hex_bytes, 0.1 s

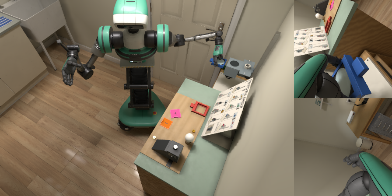R -438 747 720, 63 -16 -76, -65 43 -63, 96, tips 15 -12 123, 21 106 124, 4 106 125, -13 107 122, -28 104 102. L 564 1161 1220, 39 89 -24, 50 1 86, 93, tips 16 7 124, 24 -104 125, 6 -98 126, -10 -42 56, -22 -42 51. Base. Camera 2064, -3 81 59, 100 4 0

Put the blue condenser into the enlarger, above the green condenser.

8008008008008008000008008008008008008008008008008008008008008008007D37FA81F7F88047E630E800800800800800800800800800800800800800800800800800800
